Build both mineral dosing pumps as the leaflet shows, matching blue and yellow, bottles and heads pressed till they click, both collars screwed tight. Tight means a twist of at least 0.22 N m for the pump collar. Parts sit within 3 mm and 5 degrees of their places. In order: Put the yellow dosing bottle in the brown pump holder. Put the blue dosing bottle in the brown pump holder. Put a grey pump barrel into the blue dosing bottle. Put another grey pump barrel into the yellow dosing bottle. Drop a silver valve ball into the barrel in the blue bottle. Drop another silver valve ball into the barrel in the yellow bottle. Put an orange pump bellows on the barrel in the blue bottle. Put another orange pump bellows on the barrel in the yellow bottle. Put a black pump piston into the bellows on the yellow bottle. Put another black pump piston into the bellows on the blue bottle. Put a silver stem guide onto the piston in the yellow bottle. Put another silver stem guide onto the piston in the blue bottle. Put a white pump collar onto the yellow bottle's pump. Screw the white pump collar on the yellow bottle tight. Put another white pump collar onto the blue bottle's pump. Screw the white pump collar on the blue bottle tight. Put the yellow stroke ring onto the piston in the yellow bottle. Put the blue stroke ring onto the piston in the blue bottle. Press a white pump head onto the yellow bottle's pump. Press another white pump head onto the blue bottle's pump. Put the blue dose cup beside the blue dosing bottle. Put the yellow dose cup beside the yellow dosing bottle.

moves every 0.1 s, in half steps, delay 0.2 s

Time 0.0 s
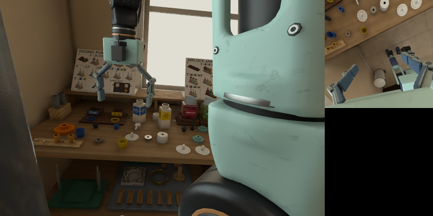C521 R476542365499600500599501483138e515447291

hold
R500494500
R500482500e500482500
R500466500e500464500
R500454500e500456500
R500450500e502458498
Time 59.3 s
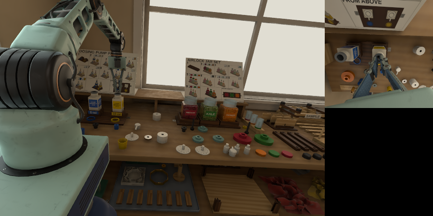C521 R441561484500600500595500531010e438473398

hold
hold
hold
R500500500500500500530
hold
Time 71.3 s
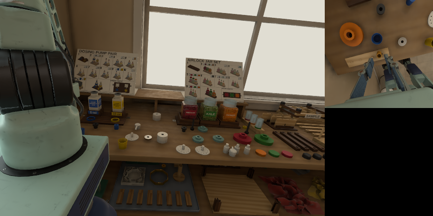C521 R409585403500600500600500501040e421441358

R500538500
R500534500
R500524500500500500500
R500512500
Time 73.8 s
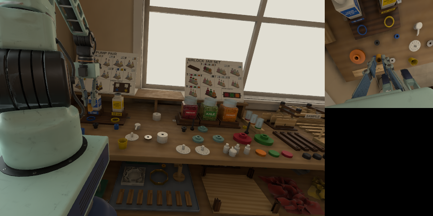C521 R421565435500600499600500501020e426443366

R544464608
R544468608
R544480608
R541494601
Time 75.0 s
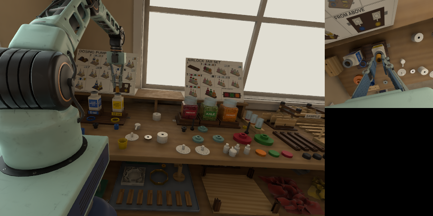C521 R440554483500600500600500501020e436471396

R502504500
R502506502
R500508502
R500508500
R500508500
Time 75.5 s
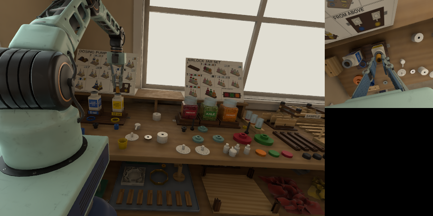C521 R441555483500600500600500501020e436471397

R500510500
R500512500
R500510500
R498508500
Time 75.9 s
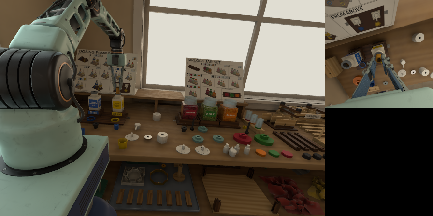C521 R441557483500600500600500501020e436472397

R498510500
R500510500
R500510500
R500510500
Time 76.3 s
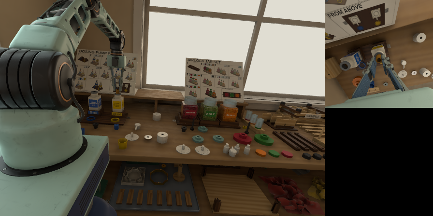C521 R441559483500600500600500501020e436472397

R500510500
R500508500
hold
R500502500
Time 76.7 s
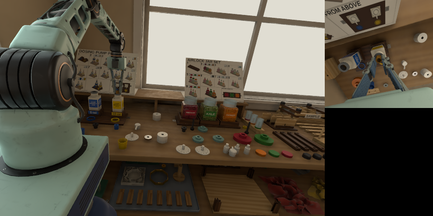C521 R441562483500600500600500501020e436473398

hold
hold
R500500500500502500517
hold
hold
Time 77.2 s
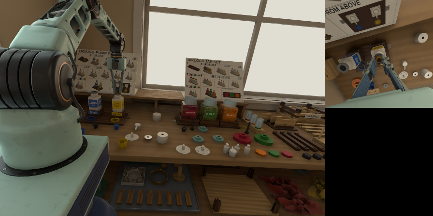C521 R441562483500600500600500501020e436473398

hold
R502496500
R502482498
R510466497
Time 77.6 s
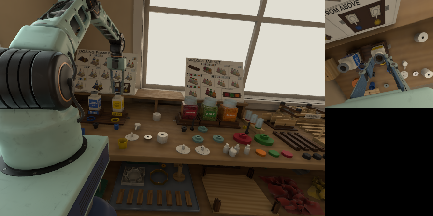C521 R441562483500600500600500500038e436473398

R546468489
R585482480
R606500472e537480490
R612510471
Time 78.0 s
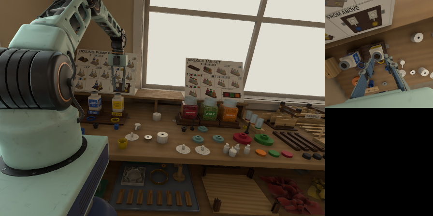C521 R445557482500600500600500501038e438470396

R612516471
R616518471
R614520471498500500500
R610520473
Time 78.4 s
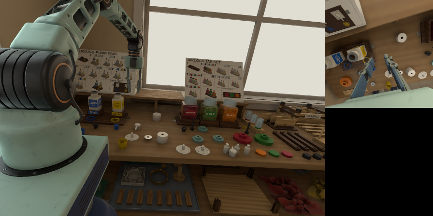C521 R469558476500600501600500501038e448466394

R610520473
R610520471
R614520471
R612522471
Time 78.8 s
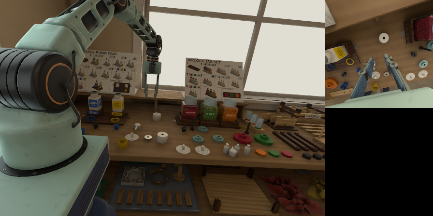C521 R494563470499600500600501501038e460468394

R612520471
R612520471
R612520473
R610522473
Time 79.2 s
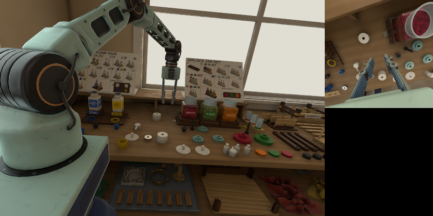C521 R520567464499600500600501501038e474474394

R608522472
R598524475
R566528484
R535530492
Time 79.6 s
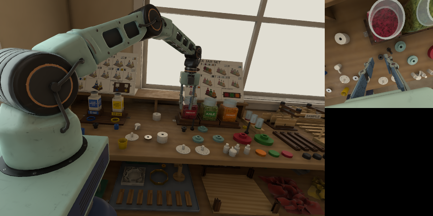C521 R544572458500600500600500501038e490485392

R512518499
hold
hold
hold
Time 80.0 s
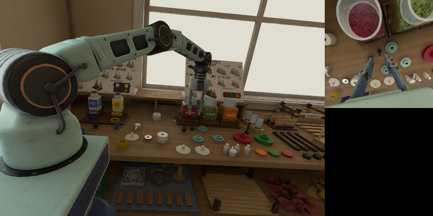C521 R554577456500600500600500501038e497494391

R502514502500500500490
R505530505
R505546505
R502554504
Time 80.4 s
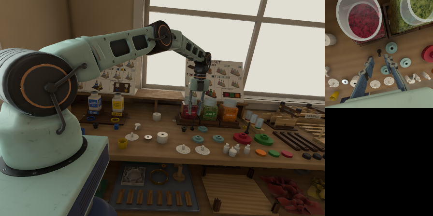C521 R554578456500600500600500501038e497495392

R500548502
R500532500
R500514500
hold
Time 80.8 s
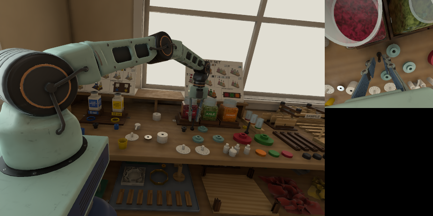C521 R555589457500600500600500501028e498502393

hold
R500500500
R500500500500500500472
hold
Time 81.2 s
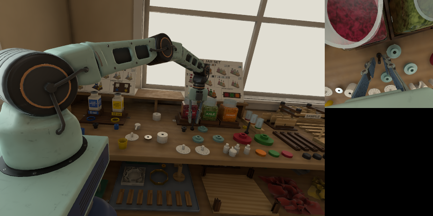C521 R555591457500600500600500501028e498502393

hold
hold
hold
hold
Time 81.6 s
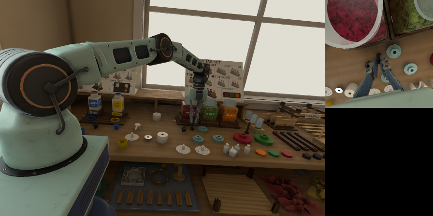C521 R555591457500600500600500501009e498502393

R500496500
R500478500
R498454500
R485424504
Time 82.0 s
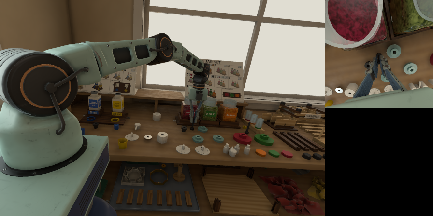C521 R555590457500600500600500501008e498502393

R465406508
R430418516e443422509
R399446522
R382462531
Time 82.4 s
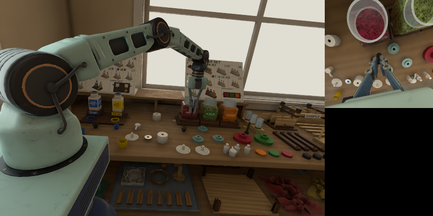C521 R550573458500600501600500501008e495492392

R382466529
R382466529
R380468528
R380468530
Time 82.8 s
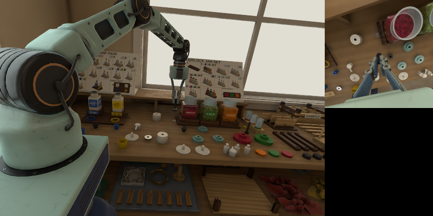C521 R524564464501600500600499501008e478476394

R382468531
R382468529
R382470529
R382470529500500500500
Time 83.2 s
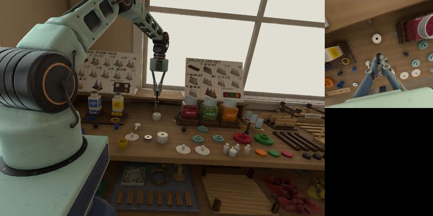C521 R497557470500600500600500501008e463468393

R382470531
R380470530
R382474529
R382484531e446518512
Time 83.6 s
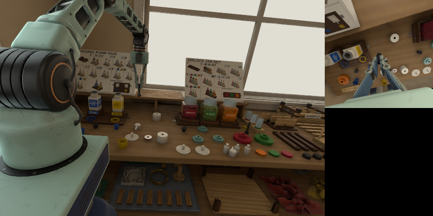C521 R471550476501600500600499501008e450465393

R390494527e450526514
R415506520
R448510512
R477506507
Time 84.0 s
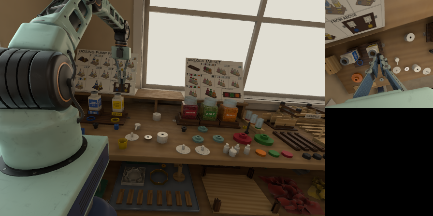C521 R445547482501600499600499501008e439468395

R494502503
hold
hold
hold
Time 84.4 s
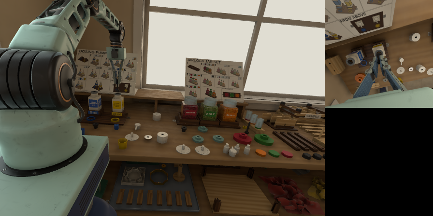C521 R441549483500600500600500501008e436471396

R500502500
R500506500
R500508500
R500506500
R500508500
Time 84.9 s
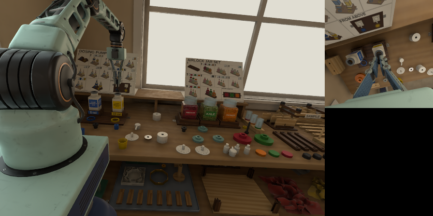C521 R441549483500600500600500501008e436471396

R500510498
R500510500
R500508500
R500510500
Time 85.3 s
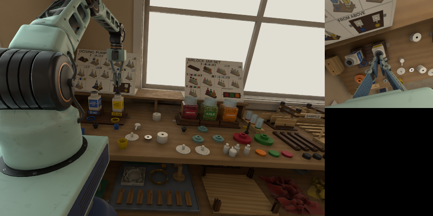C521 R441551483500600500600500501008e436471397

R500510500
R500510500
R500510500
R500508500
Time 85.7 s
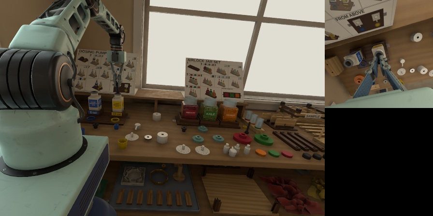C521 R441553483500600500600500501008e436472397

R500508500
hold
R500502500
hold
